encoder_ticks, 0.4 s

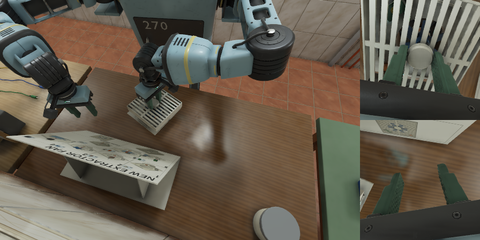R joints 108 52 -94 110 -91 87 45, 449 -251 142, 0 -1 -100, 24 -97 1, 50. L joints 110 11 -102 111 87 -74 -21, 351 -26 110, 2 -7 -100, 86 -51 5, 35. Torso joints 477. Base. Camera 727 149 668, -48 -10 -87, -15 99 -3
3273,2637,975,3305,1013,3041,2558,50,3304,2179,883,3316,3041,1206,1814,35,477,0,0,2048

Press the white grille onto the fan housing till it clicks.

3273,2637,975,3305,1012,3041,2558,50,3295,2165,880,3297,3034,1209,1812,1,477,0,0,2048
